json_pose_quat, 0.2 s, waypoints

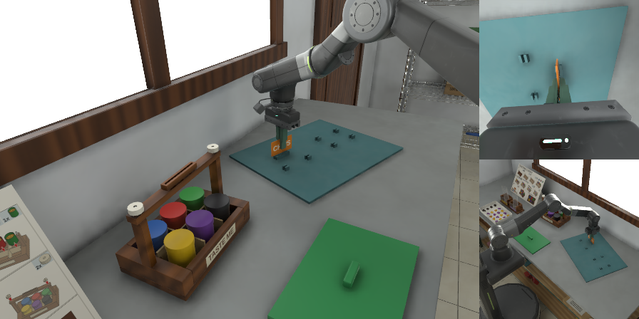R 726 -287 55, 0 0 -100, 94 -33 0, 2. Base. Camera 299 574 526, 50 -72 -48, -84 -54 -5
{"arm": {"position": [0.726, -0.287, 0.055], "rotation": [0.002, 0.815, 0.580, 0.001], "gripper": 0.002}, "base": [0.000, 0.000, 0.000]}

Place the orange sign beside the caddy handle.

{"arm": {"position": [0.718, -0.269, 0.082], "rotation": [0.001, 0.810, 0.587, 0.001], "gripper": 0.000}}
